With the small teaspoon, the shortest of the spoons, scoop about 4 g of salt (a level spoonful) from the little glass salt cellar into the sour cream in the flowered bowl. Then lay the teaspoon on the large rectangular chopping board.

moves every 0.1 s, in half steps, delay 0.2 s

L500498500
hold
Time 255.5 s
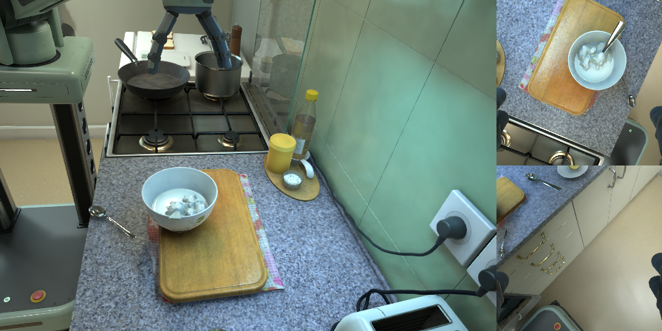C537 R351563337556578474448510415126t500425646i512574647m488574647e310526374 L480564409511596475417495445126t500575645i512426647m488426647e453517432

hold
R498498498 L498498498
R498498498
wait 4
L498500498t500499500i500501500m500501500
L495506497t500488500i500512500m500512500
L490514494i500512500m500512500
L481528486502500500500t500489500i500511500m500511500
L469542478502500502500t500493499i500511499m500511499
L454558467507502503500t500494500i500511500m500511500
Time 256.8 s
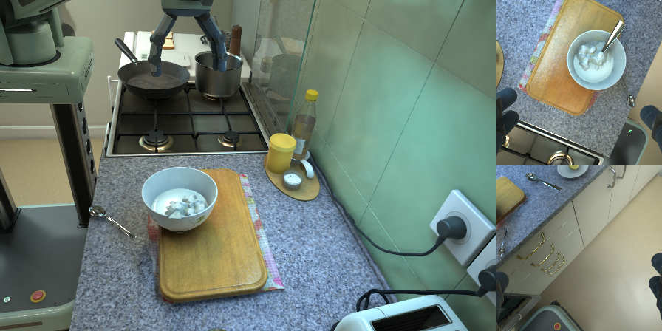C537 R351563337556578474448510415126t500425646i512574647m488574647e310526374 L479567408510596476417495445106t500562646i512439647m488439647e452519432

L440570458509504504500t500494500i500511500m500511500
L428578450511504504500t500494500i500512499m500512499
L420582446513504505500t500493499i500512495m500512495
L418584444513504505500t500492500i500512491m500512491
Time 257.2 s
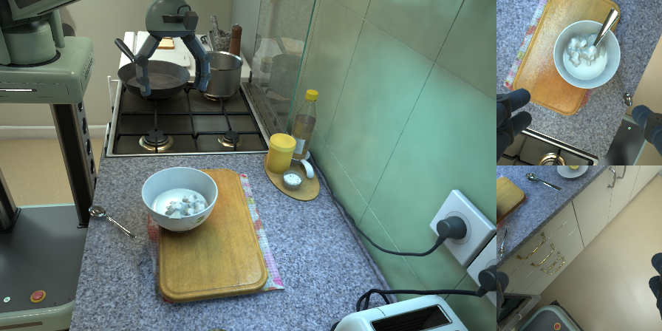C537 R351563337556578474448510415126t500425646i512574647m488574647e310526374 L469579401508598480416496446085t500555646i512453646m488453646e445527426

L416586443513504505500t500491500i500512487m500512487
L418586442513504505500t500491497i500505493m500505493
L420588444513504505500t500491494i500503494m500503494
L422592445514506507500t500491490i500501497m500501497
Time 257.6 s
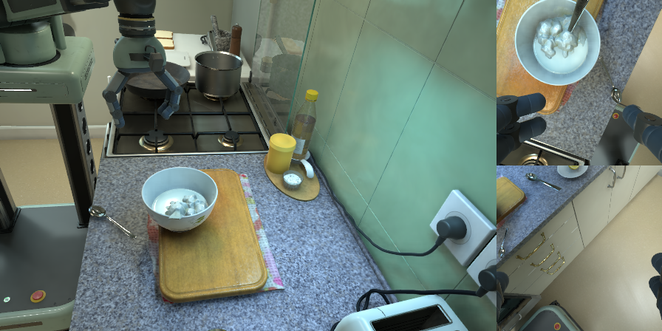C537 R351563337556578474448510415126t500425646i512574647m488574647e310526374 L456593392505599488415498448061t500544644i512466635m488466635e435538416

L427596448516506507500t500493491
L436602451516506509500
L445608453516506509500t500497495
L456616460518506508500t500498500i500501500m500501500
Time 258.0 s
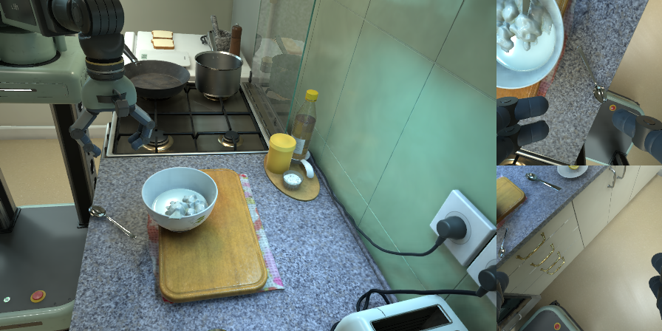C537 R351563337556578474448510415126t500425646i512574647m488574647e310526374 L446607385502600496413499450051t500536635i512467632m488467632e428549405

L466620467518506508500t500497501i500503499m500503499
L476616475518506508500t500500499i500499500m500499500
L486610483514504507500t500500497i500499500m500499500
L494592489510504506500
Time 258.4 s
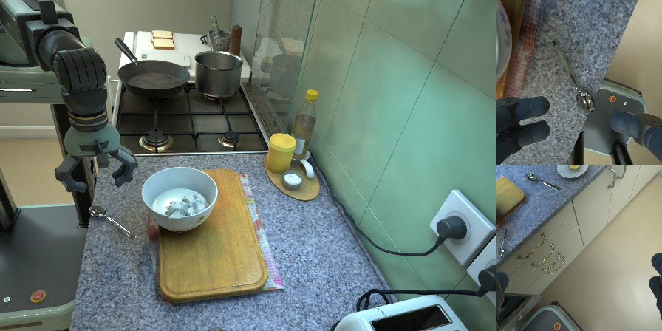C537 R351563337556578474448510415126t500425646i512574647m488574647e310526374 L439628379496600507412500453048t500534633i512468632m488468632e426564395

L497574495505502503500
L497552497
L498534498
L500520500
